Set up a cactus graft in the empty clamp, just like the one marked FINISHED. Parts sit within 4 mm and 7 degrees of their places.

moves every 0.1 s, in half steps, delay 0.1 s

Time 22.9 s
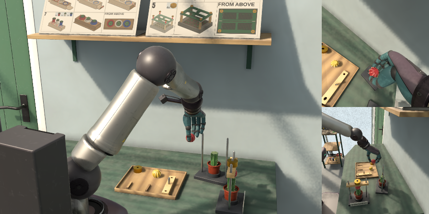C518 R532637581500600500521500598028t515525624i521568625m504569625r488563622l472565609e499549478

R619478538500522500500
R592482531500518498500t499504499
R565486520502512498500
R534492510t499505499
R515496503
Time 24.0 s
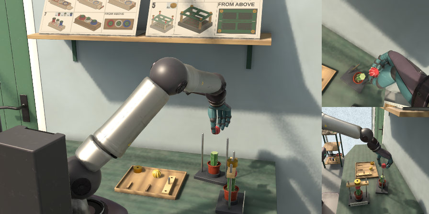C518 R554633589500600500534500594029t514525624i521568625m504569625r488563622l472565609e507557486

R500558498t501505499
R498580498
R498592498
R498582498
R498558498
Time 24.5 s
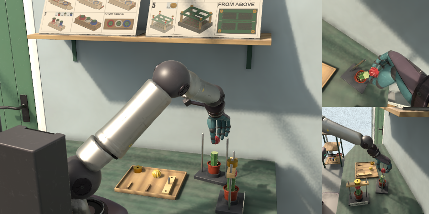C518 R554647589502600500534500594029t515525624i521568625m504569625r488563622l472565609e510561490

R498534498
hold
R500506498
hold
R500500498
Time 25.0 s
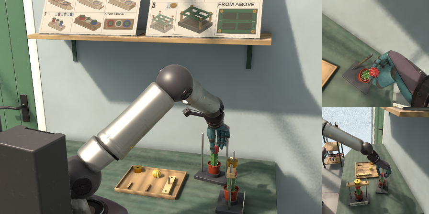C518 R554654589502600500534500594029t515525624i521568625m504569625r488563622l472565609e511563490

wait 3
Rt500503500m500498500
Rt500501500i500499500m500499500
Rt500499500i500501500m500501500r500501500l500501500
Rt500497500i500504500m500504500r500504500l500504500
Rt500496500i500505500m500505500r500505500l500505500
Rr500504500l500504500
Ri500503500r500509500l500509500
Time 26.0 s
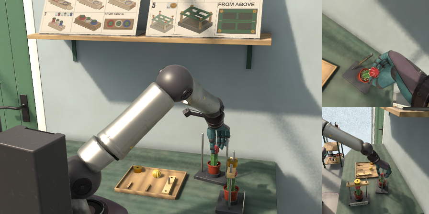C518 R554654589502600500534500594035t515522624i521571625m504573626r488567622l472568609e511563491

Rr500507500
R498496498
R498488498
R498474498t500499500i500501500r500501500
R500448498
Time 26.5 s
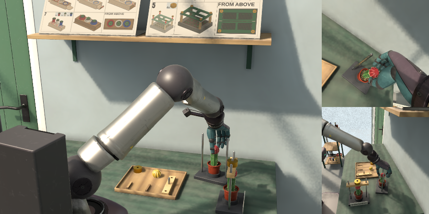C518 R554653589502600500534500594039t515520624i521574626m504575626r488575622l472577609e511563490

R498422498t500498500m500501500l501501500
R493394495502506500500
R484380493500512500500
R462396485500530500500e423432492
R443432476498548500500t501501500i500499500m500499500l500499500
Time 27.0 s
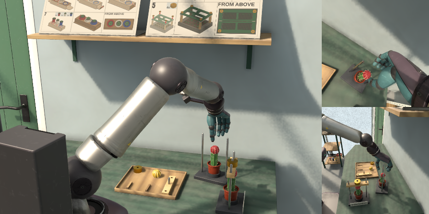C518 R553635588502600500537499593042t514518624i521575626m504575626r488575622l473578609e502553487

R429482469500560500500
R424522466500566500500r500499500l500498500
R424554466500568500500t500505499i500497499m500498499
R424570464500570502500t500501500i500499500m500499500r500498500l500498500
R424578464502570500500t500504500i500497500m500498500
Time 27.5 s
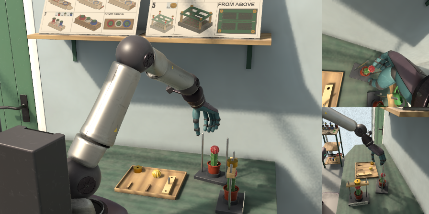C518 R538636582501600498572500569037t515521624i521573625m504574625r488575622l473576609e479542495

R424582464502570500500t500498500i500501500m500501500r500498500
R424584464502570500500t500503500i500498500m500499500l500499500e421510568
R424584464502570500500t500499500i499500500r500498500l500498500e434518568
R424584464502570500500t500503500i500498500m500498500e441526566
R426582465502568500500t500499500i500501500m500499500e448530567
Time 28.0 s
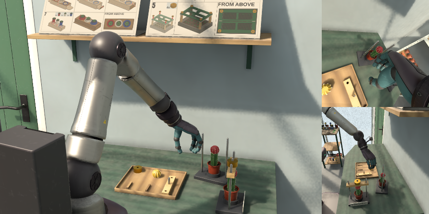C518 R524651576500600499595500532035t515523624i521571625m504573625r488572622l473574609e465543506

R433576468500562500500t500503500i500498500e459534561
R442566472500554500500t500499500i500501500e468532555
R457550478500540500500t500503500i500498500m500499500e477526541
R470532483500528500500t500506499i500497499m500498499e485518527
R484518489e493512516
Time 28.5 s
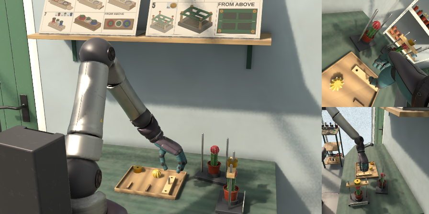C518 R511666571500600500600500491033t515524624i521571625m504572625r488571622l473573609e456548518

Rt500497500i500501500m500499500e498506509
R497502496500502500500t500495501m500500501
Ri500502501
hold
hold
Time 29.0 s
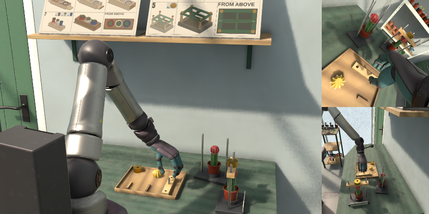C518 R509669569500600500599500484032t515523624i521570625m504570625r488571622l473573609e455550520

R502508498
R502520500
R502540500
R502556500
R500558498
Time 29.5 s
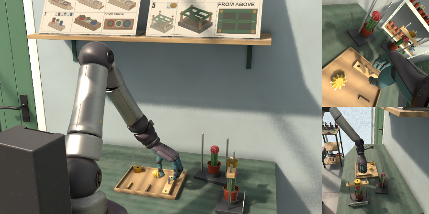C518 R509673570500600500599500484032t515523624i521570625m504570625r488571622l473573609e455551522

R499552496
R499536496
R501522496
R502510498
hold
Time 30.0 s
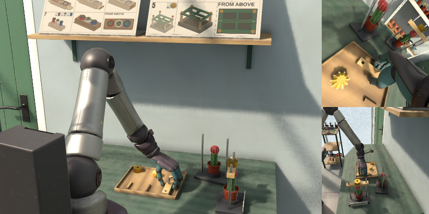C518 R509681570500600500599500484032t515523624i521570625m504570625r488571622l473573609e454557528

hold
Rt500505500i500495500m500495500r500495500l500495500
hold
Ri500494500m500494500r500494500l500495500
Rt500504500i500494500m500495500r500495500l500495500
Rt500503499i500497499m500499499r500494500l500494500
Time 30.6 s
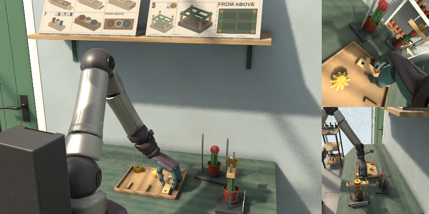C518 R509682570500600500599500484023t515527625i521566626m504564626r488564622l472567609e454557528

Rt501511497i500495498m500499498
Rt501517495i500493497m500497498
Rt501517495i500492498r500497499
Ri499491498m500496499r500496499l500499500
hold
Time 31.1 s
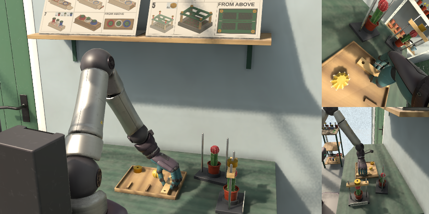C518 R509682570500600500599500484021t516529624i521566625m504564625r488562622l472562609e454557528

hold
R502488498
R502474498
R506448501500496500500
R515424503500488500500e515456448
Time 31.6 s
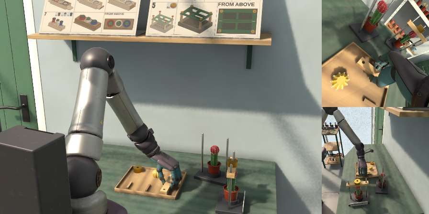C518 R509678570500600500599500485021t516529624i520566626m504564625r487561622l472562609e454555526

R533402512500472500500e526446432
R550390519500456500500t499515496i500490497
R566388526500444500500
R575394530500436500500
R579404532500434500500
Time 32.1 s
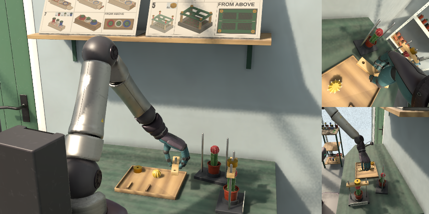C518 R517660573500600499600500510021t516528624i520565625m504564625r487561622l472562609e459546515

R580412534500432500500
R580418534502430500500
R582420533502430500500
R581424531502430500500
R581428531502430500500
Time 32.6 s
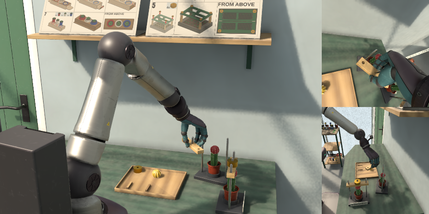C518 R533643581499600499584501555021t516528624i521565625m504564625r487561622l472562609e472542501

R581434531502430500500t498516495r500496498
R579444532502432500500
R573462529502438500500
R561484523502446500500
R543504514502462500500
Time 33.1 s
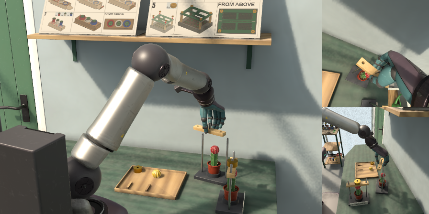C518 R549632588500600499550501586021t515528624i521565625m504564625r487561622l472562609e495549490

R523518506502478500500
R508516500
R502510500
hold
hold
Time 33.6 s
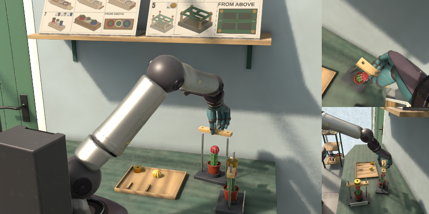C518 R553635589500600500538500592021t515528624i521565625m504564625r487561622l472562609e505556488

hold
R498498498
hold
hold
hold
R498498498
hold
Rm500498500
R498498498
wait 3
R500500498
R500502498498500500500
R500508500
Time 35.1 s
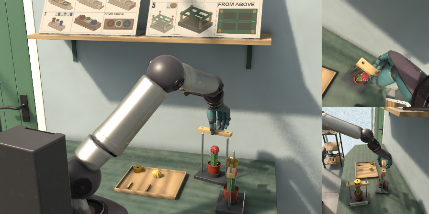C518 R553635589500600499538501592021t515528624i521565625m504564625r487561622l472562609e505556489

R500510500496500503500
R498514500e511512502
R498514498
R498514498
R498512498
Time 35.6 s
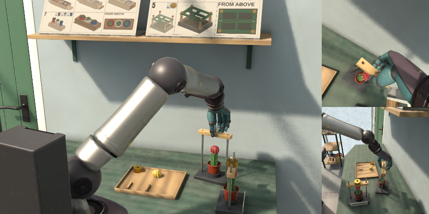C518 R553638589499600498538503592021t515528624i521565625m504564625r487561622l472562609e507558489

R498512498
R498514498
R500514498
R500514498
R500512498
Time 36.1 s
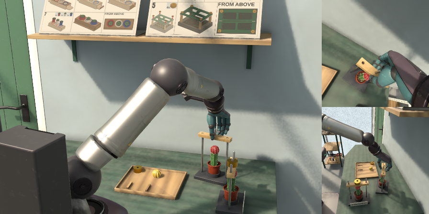C518 R553641589498600498538503592021t515528624i521565625m504564625r487561622l472562609e508559490

R498512498
R498514498
R498514498
R500514498
R500514498
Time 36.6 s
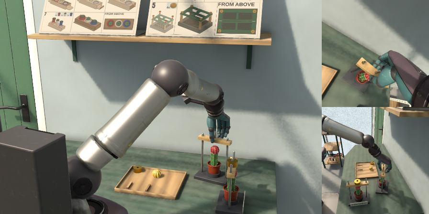C518 R553644589499600498538503592021t515528624i521565625m504564625r487561622l472562609e508560490

R500514498
R498514498
R498514498
R498512498
R498510498
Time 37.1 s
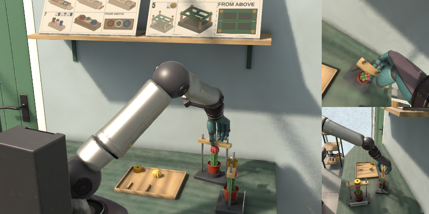C518 R553647589498600498538503592021t515528624i521565625m504564625r487561622l472562609e509561491

R500506498
hold
R500500498
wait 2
Rt499509498i500495499m500498499r501498499
Rt500501500i500499500m500499500r500499500
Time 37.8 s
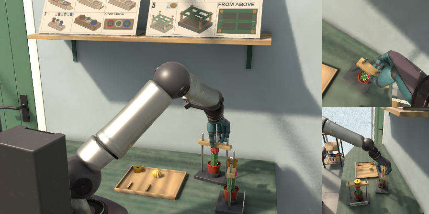C518 R553648589499600498538503592021t515528624i521565625m504564625r487561622l472562609e509561491

Rt500498500i500502500m500502500r500502500l500502500
Rt500496500i500504500m500505500r500504500l500505500
Rt500495500i500506500m500508500r500509500l500509500
Ri500504500m500505500r500509500l500510500
Rt500498500r500506500
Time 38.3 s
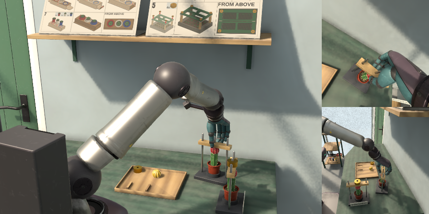C518 R553648589499600498538503592030t515524624i521570626m503569625r487566622l472567609e509561491

hold
R498492498
R498476498
R496448499t500499500i500501500m501501500r500501500l500501500
R488414500
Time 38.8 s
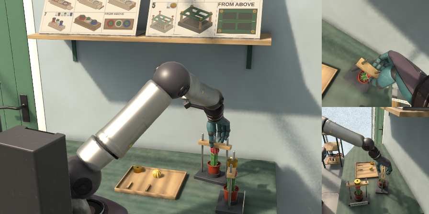C518 R553647589499600498538503592034t515522624i521571625m503571625r487572622l472574609e509561491

R466400502t500498500i500502500m500502500r500502500l500502500
R429410510
R395446514502502500500t500498500m500502500l500502500
R373490518
R367528519i500501500r500501500
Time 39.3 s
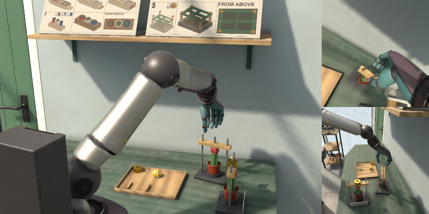C518 R544631591499600498539502592038t515520624i521574626m504574625r487574622l472576609e500552489

R369554519e443474529
R371568517500502498500t500499500m500501500l500501500e442480540
R373574516
R373578516502502500500i500501500
R375578516
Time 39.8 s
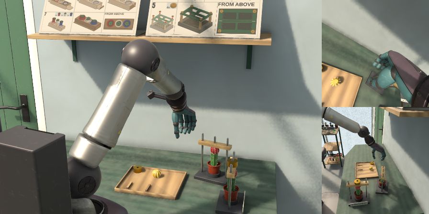C518 R518641595500600499540502592041t515519624i521574626m504575626r487575622l472577609e487546495

R375580516502502500500t500499500m500501500r500501500l500501500
R377580517
R377578517i500501500
R381576517
R393568514
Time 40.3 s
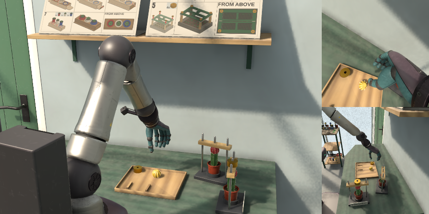C518 R493658600500600500541501591043t515518624i521576626m504576626r487576622l472578609e470546510

R416552510502502500500
R444534505
R470516502
hold
hold
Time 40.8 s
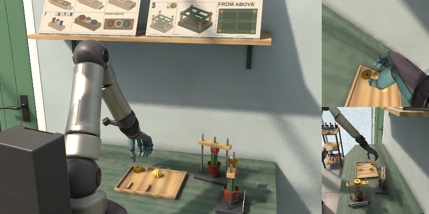C518 R476668602500600500542500591043t515518624i521576626m504576626r487576622l472578609e450550520

hold
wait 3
R504498497
hold
hold
hold
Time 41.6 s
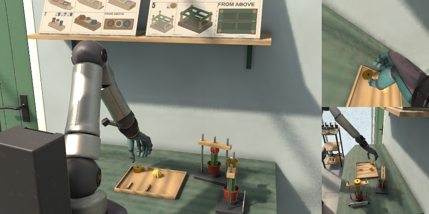C518 R476668602500600500542500591043t515518624i521576626m504576626r487576622l472578609e450550520

hold
R501510496
R501524496
R501546496
R502558498
R499550496500500498500
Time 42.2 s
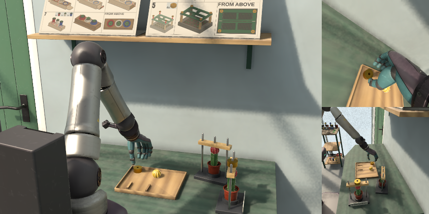C518 R476672602500600500542500591043t515518624i521576626m504576626r487576622l472578609e449552523

R498534492
R495516487
R494506481500500500500
R494502479
R492502479
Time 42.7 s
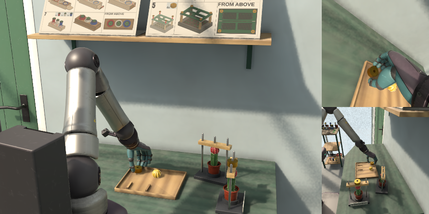C518 R476679601500600500542500591043t515518624i521576626m504576626r487576622l472578609e443556528

R492504481
R495508485
R498510488
hold
R499504496
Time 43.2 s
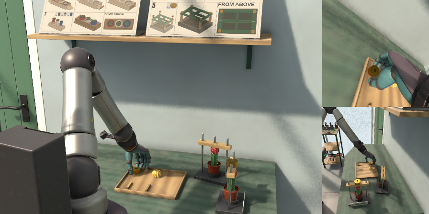C518 R474680598500600500542500591043t515518624i521577626m504577626r487576622l472578609e440557527

hold
hold
Rt500506500i500493500m500493500r500493500l501494500
Rt500502500i500499500m500499500r500494500
Rt501506499i500497499m500499499
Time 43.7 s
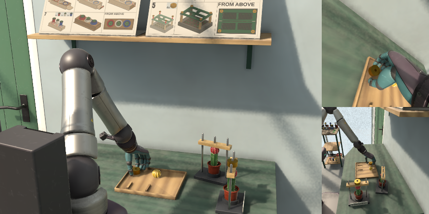C518 R474681597500600500542500591041t515519624i521575626m504575626r487575622l472577609e439557528

Rt501513498i500493499m500496499r500497500l500496500
Rt501517496i500490498m500494498r500497500
R502498498m500495499
Rt501513497i500491498m500495499r500497500l500498500
hold
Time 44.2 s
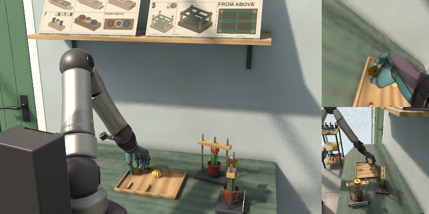C518 R474681597500600500542500591028t515528623i521571625m504571625r487568622l473570609e439557528

Rl500498500
Rt501514496i499490498m500495499
hold
hold
R502482498
R504460497
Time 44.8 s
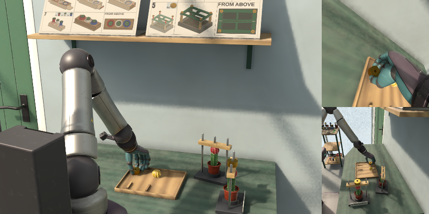C518 R474681597500600500542500591028t515528623i521571625m504570625r487566622l473568609e439557528

R515426495
R533400494
R559384491
R583382488
R601390487
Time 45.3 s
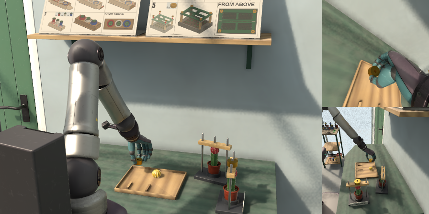C518 R478667597500600500542500591028t515528623i521571625m504570625r487566622l473568609e451548517

R613400486
R621410485
R629418483e606500427
R633426481
R635430480
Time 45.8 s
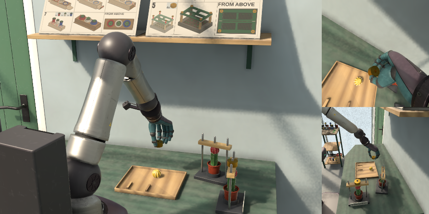C518 R503646594501600499542500591028t515528623i521571625m504570625r487566622l473568609e478543497

R637434482
R637436482
R639442481
R639450481
R639466481
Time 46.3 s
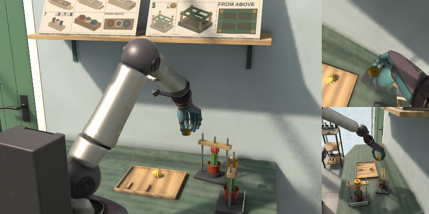C518 R529635591500600499542500591028t515528623i521571625m504570625r487566622l473568609e491546490

R633482481
R601506485
R563522490
R529522494
hold
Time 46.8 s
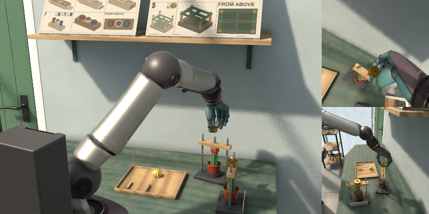C518 R552632588500600500542500591028t515528623i521571625m504571625r487566622l473568609e503554488

R502504498
hold
hold
hold
hold
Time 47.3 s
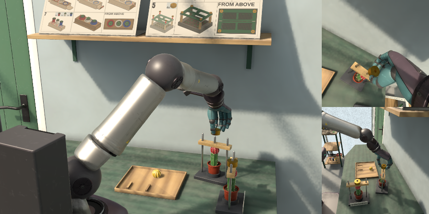C518 R554634588500600500542500591028t515528623i521571625m504571625r487566622l473568609e504555488

hold
R496496499
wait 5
R498500498
R498502498
R498506498500500498500
R498508498
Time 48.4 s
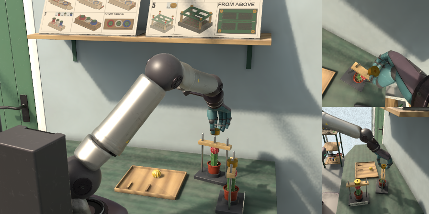C518 R554634588500600500542500591028t515528623i521571625m504571625r487566622l473568609e504555488

R498510498
R498512498
R498512498
R498512498
R498512498
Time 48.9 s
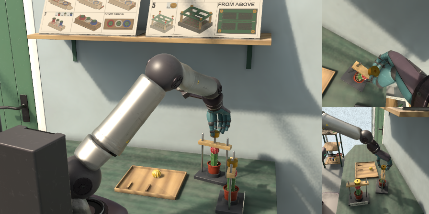C518 R553637588501600499542500591028t515528623i521571625m504571625r487566622l473568609e504555489

R498514498
R500514498
R499514496
R499514496
R498512498
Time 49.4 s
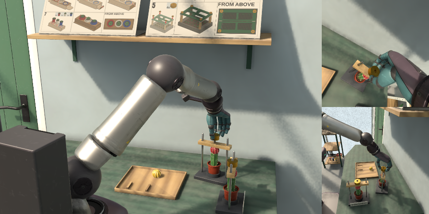C518 R553640588501600499542500591028t515528623i521571625m504571625r487566622l473568609e505556489

R498512498
R498512498
R498510498
R500508498
hold
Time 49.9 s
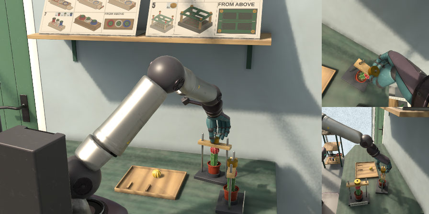C518 R553643588501600499542500591028t515528623i521571625m504571625r487566622l473568609e505557490

hold
hold
Rt501511498i500491499r500499500
Rt500504499i500497499m500498499r500499500
Rt500499500i500501500m500501500r500501500l500501500
